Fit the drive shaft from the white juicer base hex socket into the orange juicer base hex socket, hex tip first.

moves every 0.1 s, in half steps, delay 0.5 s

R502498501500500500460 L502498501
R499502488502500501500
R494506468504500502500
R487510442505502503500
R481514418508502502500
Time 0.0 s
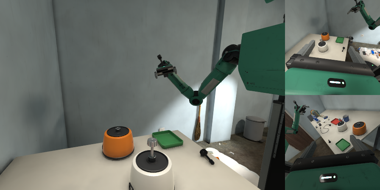C511 R536509461493525403404524513110e608558520 L590493294438525575579524557110e699532268

R480516407510502503500e465504464
R480516404510502503500e461504458
R478518403511502505500e462502456
R478518403511502505500e460500455
R480518404510504503500e459500452
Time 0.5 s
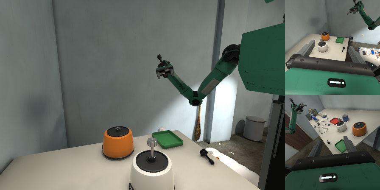C511 R533511449492529405404522515070e604558517 L590493294438525575579524557110e699532268

R479516406510504503500e459498448
R477516405510502503500e460496443
R478518403510502503500e461494440
R480518404510502503500e462494438
R479516406511502505500e463490436
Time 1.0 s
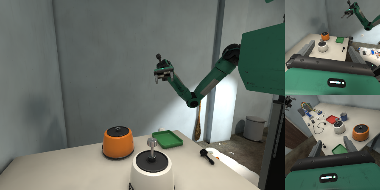C511 R528517422490538408403517518070e594559504 L590493293438525575579524557110e699532268

R479518406511504505500e465488433
R477518405510504503500e468486432
R477518405510502503500e469484430 L503498504
R479520406509502505500e471482429
R478524408509502505500e478482430
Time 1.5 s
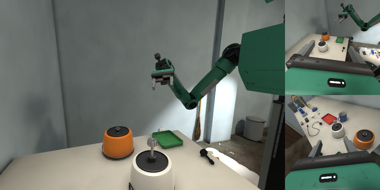C511 R522522395487547412403512521070e584557488 L590493293438525575579524557110e699532268

R477528409512504504500e480480429
R480536411512504504500
R481544414510502503500
R481548427508502502500
R485546445507502504500
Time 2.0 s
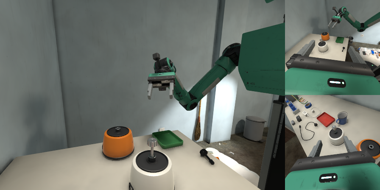C511 R516528369484554417403507524070e576553469 L590493293438525575579524557110e700532268

R491540464505502503500
R495532479504502502500
R497520492
hold
R501500503
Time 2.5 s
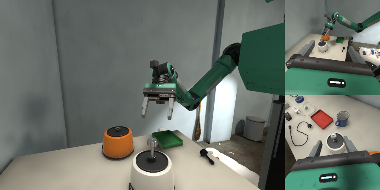C511 R510539347480561423403502526070e574548454 L590494293438525575579524557110e700532268

hold
hold
hold
hold
R503496504
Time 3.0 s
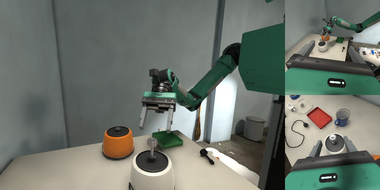C511 R510544344479562424404500527070e574548452 L590493293438525575579524557110e700532268

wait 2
R502500501500500500492
R498516490e505502482
R494532477502502501490
R491544466
R490544463499502502492
R492536471
R498522483
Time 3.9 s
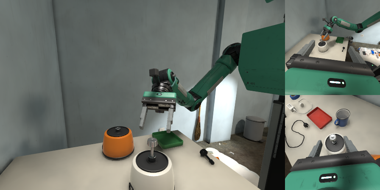C511 R509546343479562424404500527062e575549451 L590493293438525575579524557110e700532268

R499508493
hold
R501498503
R503498504500500500460
R503498504500500500460
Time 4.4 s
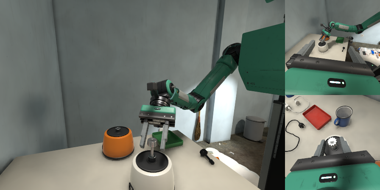C511 R507556335478562425404500528046e576548445 L590493293438525575579524557110e699532268

R501498503500500500464
hold
hold
hold
R501490503
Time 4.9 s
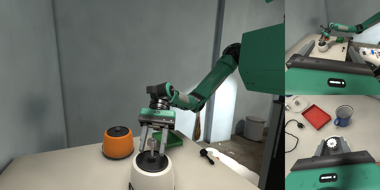C511 R507557334478562425404500528029e576548445 L590493293438525575579524557110e700532268

R501482503
R502470501
R501462503
R494454512500502500500
R484454526500506500500e488488501
R467460551500512500500
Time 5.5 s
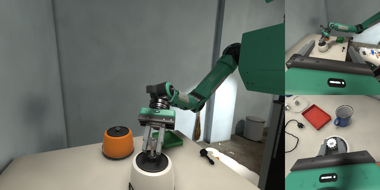C511 R507555334478562425404500528028e576548445 L590493293438525575579524557110e699532268

R449472573500516500500
R441484584498516499500
R440492586499516497500e488498537
R440496586501518498500e491498536
R440496586500518500500e491496536
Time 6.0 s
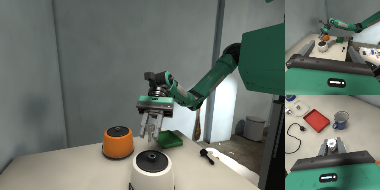C511 R503545339475562426405500533028e573545446 L590493293438525575579524557110e700532268

R440496586500518500500
R441500584500516500500
R447506576500514500500
R459512562500512500500
R474518541
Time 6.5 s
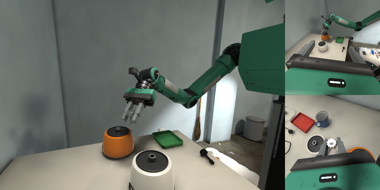C511 R485543362464563431412501547028e569545458 L590493293438525575579524557110e700532268

R488518523
R497510510
hold
hold
R502500501
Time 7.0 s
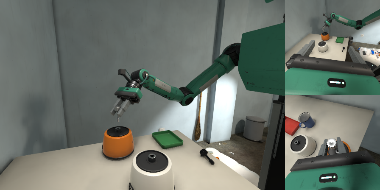C511 R472546379457563435418502557028e567544466 L590493293438525575579524557110e700532268

R504504502
R503506504
R503508504500502500500
R503508504e506508492
R505508503e506508492
R505510503
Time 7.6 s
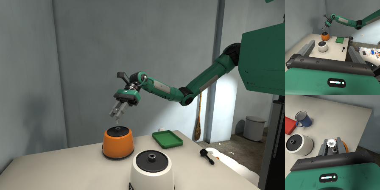C511 R472548380457563436418502557028e568544467 L590493293438525575579524557110e700532268

R503508504
R501508503497500501500
R501508503
R501510503500500500500
R501508503
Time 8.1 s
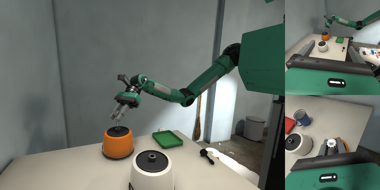C511 R472551380456563436418502558028e569546466 L590493293438525575579524557110e700532268

R503512504
R501510503
R501508503
R501508503
R501510503
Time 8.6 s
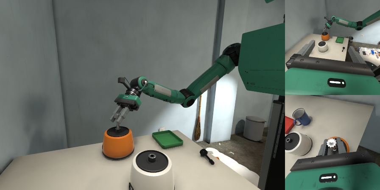C511 R472554380456563436418502558028e570547466 L590493293438525575579524557110e700532268

R501508503
hold
hold
R501498503500500500500
hold
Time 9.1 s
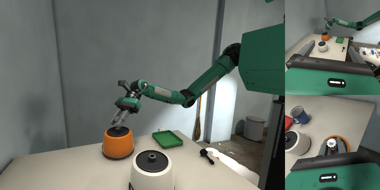C511 R472556380456562435418502558028e571547467 L590493293438525575579524557110e699532268

hold
hold
R501500503500500500540
R501500503500500500540
R501498503500500500534
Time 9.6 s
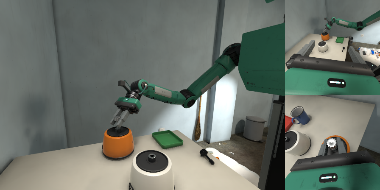C511 R472556380456562435418502558028e571548467 L590494293438525575579524557110e699532268

R502496501
hold
R508490511
R517478524
R526456536
R531432545
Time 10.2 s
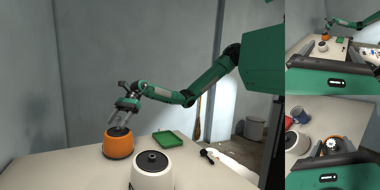C511 R472557380456562435418502558070e571548467 L590493293438525575579524557110e699532268

R533416546
R530410542e489486526
R521418533e486482515
R515432523e485482508
R509456514
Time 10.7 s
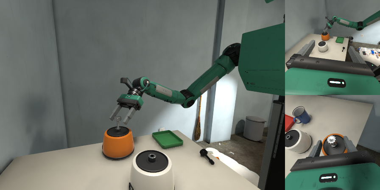C511 R476550386456562435418502558070e572548474 L590493293438525575579524557110e700532268

R505480507
hold
R501498503
hold
hold
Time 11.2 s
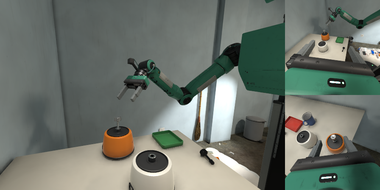C511 R482530394456562435418502558070e569545478 L590493293438525575579524557110e700532268

hold
hold
hold
hold
hold
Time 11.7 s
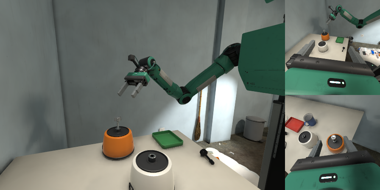C511 R482529395456562435418502558070e569545479 L590493293438525575579524557110e700532268

hold
hold
hold
hold
hold
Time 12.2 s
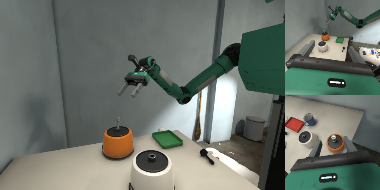C511 R482529395456562435418502557070e569545479 L590493293438525575579524557110e700532268

done
